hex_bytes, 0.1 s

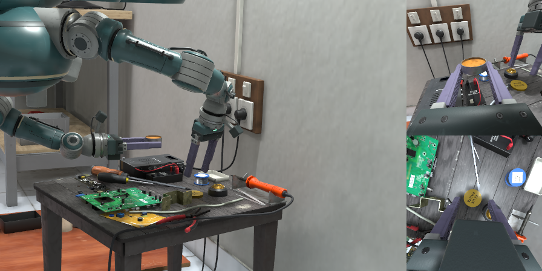R -3 433 1639, -22 96 18, 65 0 76, 58. L -125 386 1744, 94 1 34, 34 0 -94, 46. Camera 504, 1 20 98, 100 -3 0

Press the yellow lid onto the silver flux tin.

7F57FA8048048007F94528008008008008008008C6
